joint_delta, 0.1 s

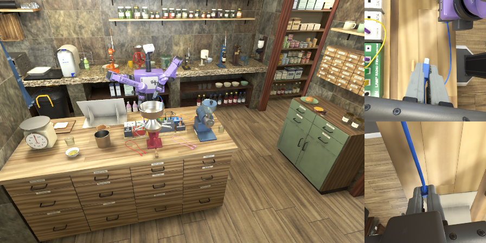R joints 124 33 63 117 74 105 127, 411 -137 113, 2 -27 -96, 100 8 -1, 11. L joints 150 15 35 92 18 -72 127, 488 27 242, -7 -45 -89, -99 15 1, 11. Torso joints 761. Base. Camera 2399 -86 1128, -83 17 -53, 20 98 1

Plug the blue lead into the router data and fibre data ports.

R500503499502499499500489 L498496502496502498502489 B500500509
